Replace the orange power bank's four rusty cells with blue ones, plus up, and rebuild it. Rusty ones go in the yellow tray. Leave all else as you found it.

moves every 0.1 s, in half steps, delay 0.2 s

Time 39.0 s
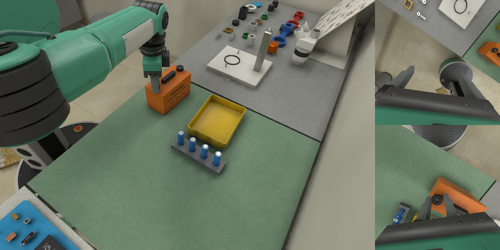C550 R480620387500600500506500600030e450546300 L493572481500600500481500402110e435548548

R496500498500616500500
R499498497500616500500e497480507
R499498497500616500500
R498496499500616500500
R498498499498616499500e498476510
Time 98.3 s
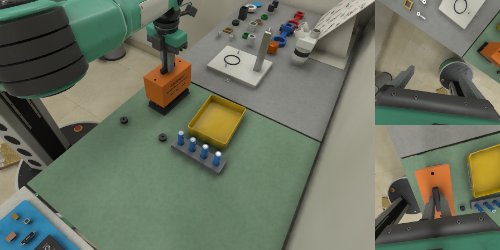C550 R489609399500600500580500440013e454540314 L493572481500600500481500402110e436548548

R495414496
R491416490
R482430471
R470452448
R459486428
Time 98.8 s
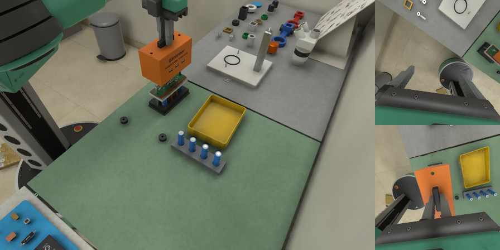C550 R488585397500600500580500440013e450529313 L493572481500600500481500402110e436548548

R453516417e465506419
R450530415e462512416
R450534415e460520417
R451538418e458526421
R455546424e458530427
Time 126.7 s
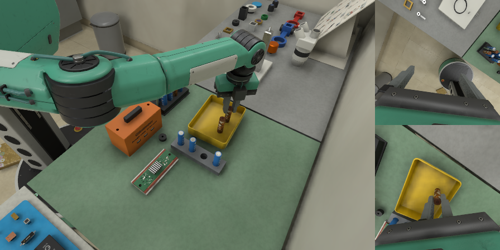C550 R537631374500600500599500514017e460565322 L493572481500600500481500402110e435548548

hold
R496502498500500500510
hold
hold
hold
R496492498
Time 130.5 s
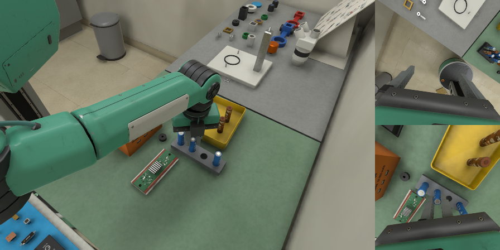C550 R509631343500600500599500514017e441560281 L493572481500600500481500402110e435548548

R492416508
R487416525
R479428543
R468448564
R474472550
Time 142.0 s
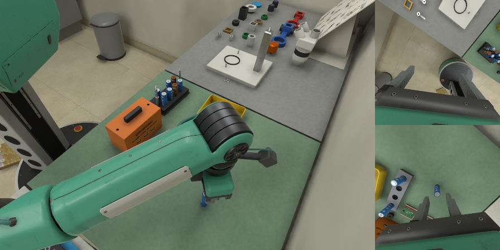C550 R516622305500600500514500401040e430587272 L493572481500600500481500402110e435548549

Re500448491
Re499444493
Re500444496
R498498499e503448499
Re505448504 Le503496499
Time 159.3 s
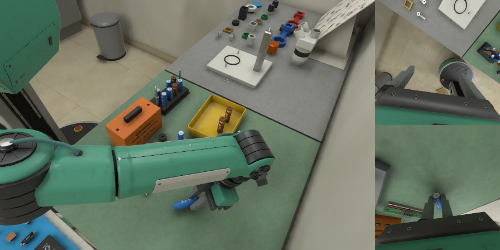C550 R508638304455588488525500403017e445568286 L493572481500600500481500402110e436549548

R503484499511480470500
R504488500516476463500
R504488500521472457500
R504488502526470455500
R503488503527468457500
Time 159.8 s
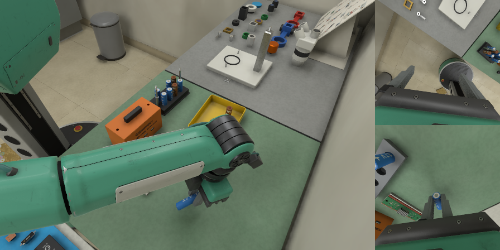C550 R510633304484598493541500409017e433563272 L493572481500600500481500402110e436549548

R503490503531468459500
R502492505535468461500
R499490506536468463500
R497490507537468464500
R496490509540468467500
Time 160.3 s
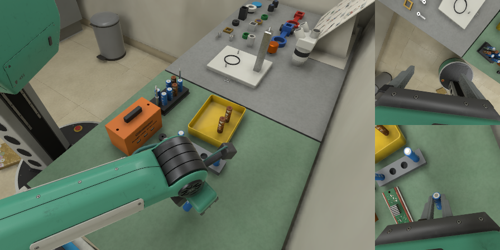C550 R511630305523595521567500426017e413568255 L493572481500600500481500402110e436549548

R494490508541468470500
R495490507540470474500
R496492505537474479500
R493496506534476482500
R493500506528480486500
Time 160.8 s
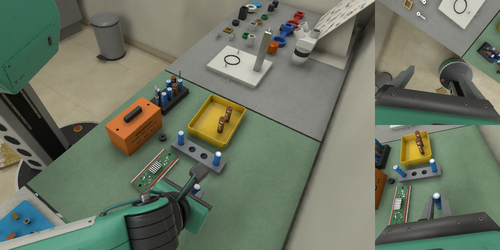C550 R510628307536570561586500450017e400581250 L493572481500600500481500402110e436549548

R495512502519486491500
R497522503511492494500
R497522503
R497516501e505506504
R498508499500500500500e507498503
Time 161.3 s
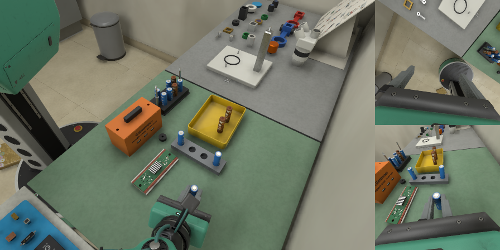C550 R509630308531550581593500464017e400591252 L493572481500600500481500402110e436549548

hold
hold
hold
hold
R497498501500500500523
hold
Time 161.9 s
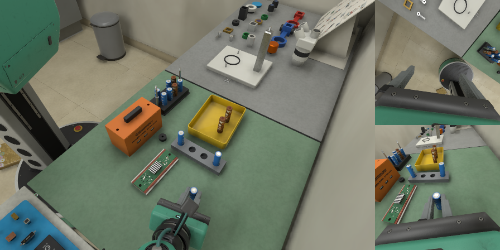C550 R509633308531550581593500464017e400591252 L493572481500600500481500402110e436549548

hold
hold
R498496499497500501500
R496490494484498506500
R492482488469496511500
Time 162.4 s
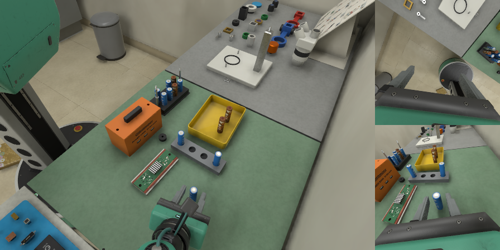C550 R509633308531550581593500464040e400591252 L493572481500600500481500402110e436549548

R491478490459490513500
R493480495454484515500
R496484500453480512500
R497486501454474511500
R498486504452472510500
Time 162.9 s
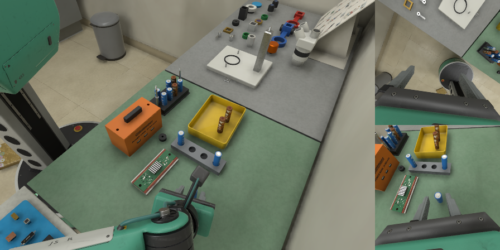C550 R508628306517577562596500473040e405581252 L492572481500600500481500402110e436549548

R498484504451472507500
R498484504453470503500e554452532
R501482503454470502500e550452535
R504482502455474498500e539466530
R502484501460476498500e534472528
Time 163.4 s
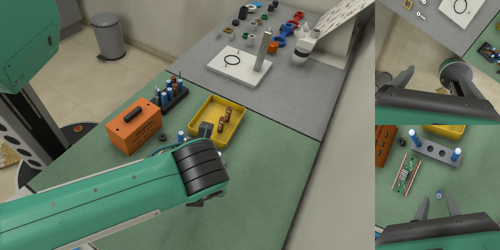C550 R508625307500597523600500500040e419569259 L493572481500600500481500402110e436549548

R500490500477486499500
hold
hold
R498498499500500500500
R498502499500500500488
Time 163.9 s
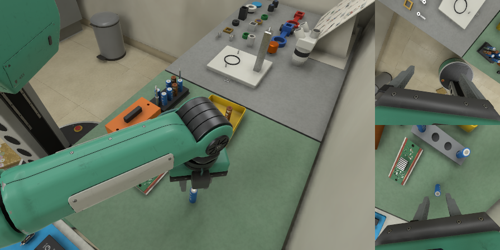C550 R509622307500600500599500514040e425562264 L493572481500600500481500402110e436549548

R497518501
R497536503
R497544501
R498538499
R498520499
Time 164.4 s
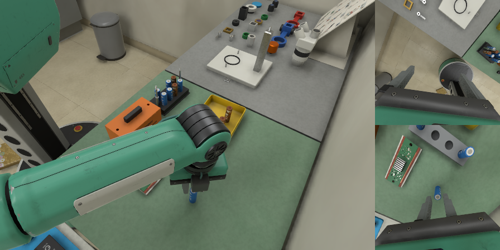C550 R509628308500600500599500514028e426564265 L493572481500600500481500402110e436549548

R497506501
hold
R497498501500498500481
hold
R498498499
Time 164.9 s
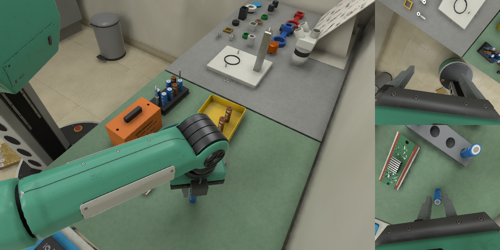C550 R509632308500600500599500514028e426567265 L493572481500600500481500402110e436549548

hold
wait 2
R497474501
R497448507
R491432525
R485428544
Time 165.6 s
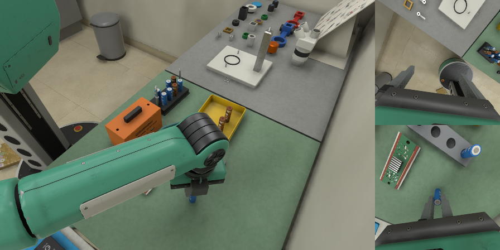C550 R509630308500600500599500515017e426566265 L493572481500600500481500402110e436549548

R479440569
R475458587e521474522
R471468597
R470474598
R470478598
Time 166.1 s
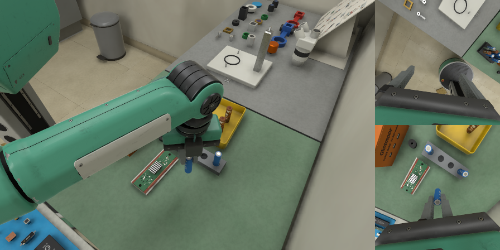C550 R505615320500600500599500515017e429558268 L493572481500600500481500402110e436549548

R470476598
R470476598
R471478601
R472478599e539480556
R471478597
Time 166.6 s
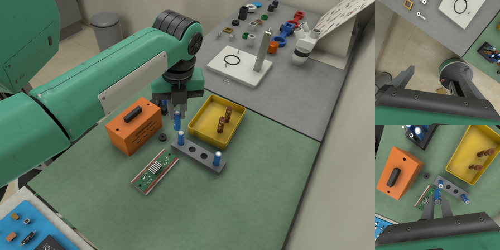C550 R497608348500600500599500514017e438554278 L493572481500600500481500402110e436549548

R471476597501500498500
R470478598
R470482600
R471492597
R477518579
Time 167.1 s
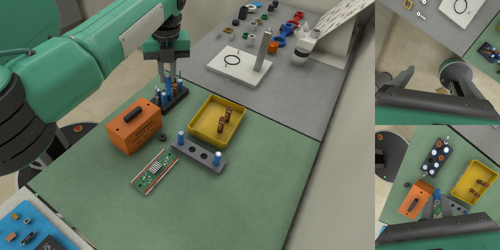C550 R490603376500600500599500514017e448549295 L493572481500600500481500402110e436549548

R481546559
R486554531
R493546510
R496526500
hold
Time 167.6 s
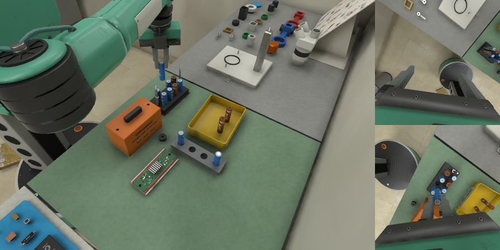C550 R484608398500600500599500514017e455552309 L493572481500600500481500402110e436548548

hold
hold
hold
hold
R498516499
R498536499
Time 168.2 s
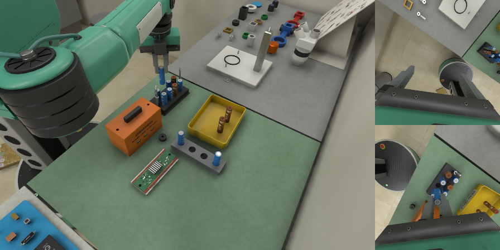C550 R484613398500600500599500514017e455554309 L493572481500600500481500402110e436549548

R498548499e504518506
R498548499e504518506
R498536499e504520506
R498524499e504520506
R499520497
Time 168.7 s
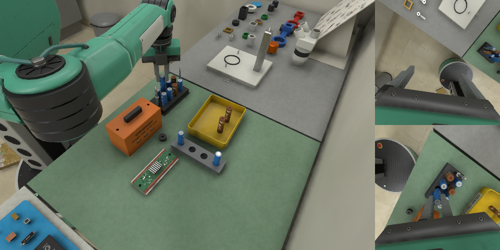C550 R484623399500600500599500514017e456558310 L493572481500600500481500402110e436549548

R497520497
R496520498
R498520499
R498512499
hold
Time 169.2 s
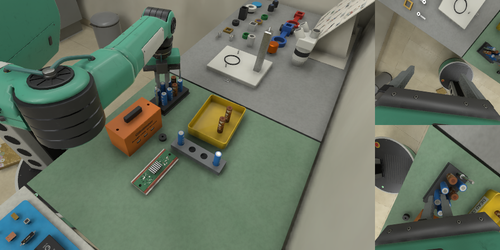C550 R484629398500600500599500514017e456562310 L493572481500600500481500402110e436549548

hold
R498500499500500500510
R498500499500500500505
R498496499
R498480499
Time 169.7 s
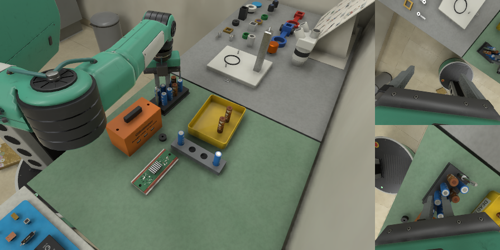C550 R484631399500600500599500514027e456563310 L493572481500600500481500402110e436549548

R499460497
R503442499
R507436499
R519444502
R528462501
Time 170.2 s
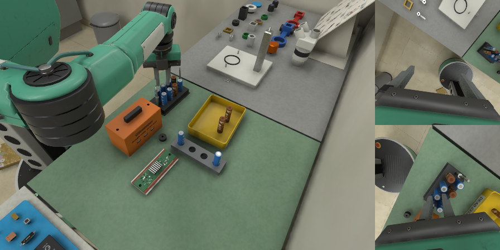C550 R484624399500600500599500514022e456559310 L493572481500600500481500402110e436549548

R536494503
R535522504
R521534502
R507530499
R501518498
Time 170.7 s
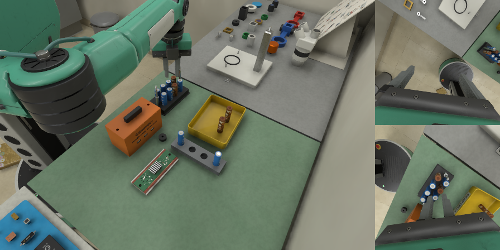C550 R492618400500600500599500514022e457557313 L493572481500600500481500402110e436549548

hold
hold
hold
R496514498500502500500
R496530498
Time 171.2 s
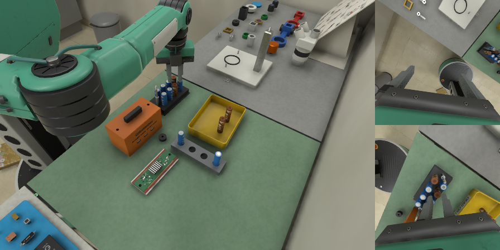C550 R494623400500600500599500514022e457560314 L493572481500600500481500402110e436549548

R498536499
R498532499
R496518498
hold
R498498499
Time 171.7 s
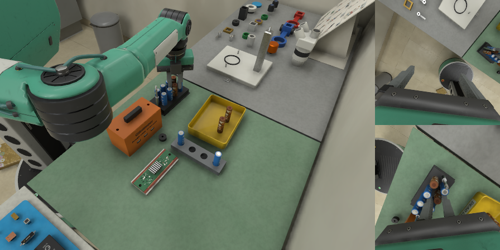C550 R494630400500600500599500514022e458564314 L493572481500600500481500402110e436549548

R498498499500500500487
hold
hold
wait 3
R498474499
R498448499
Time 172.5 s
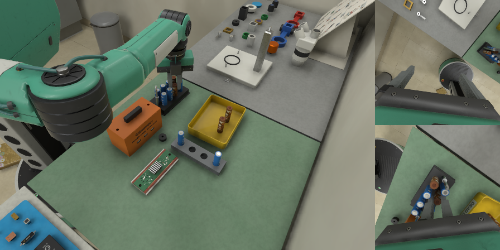C550 R494631400500600500599500514017e458564314 L493572481500600500481500402110e436549548

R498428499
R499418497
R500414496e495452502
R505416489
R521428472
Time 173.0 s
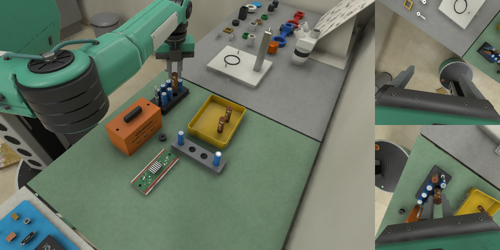C550 R494619400500600500599500514018e457557314 L493572481500600500481500402110e436549548

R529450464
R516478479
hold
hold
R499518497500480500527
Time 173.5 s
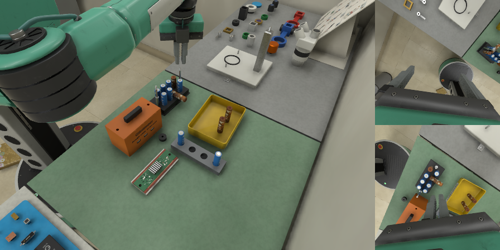C550 R498601394500600500599500514007e455548311 L493572481500600500481500402110e436549548

R500540496500456500500
R502564494500436500500
R504576495503424499500
R502570496503432499500
R502558496500446500500
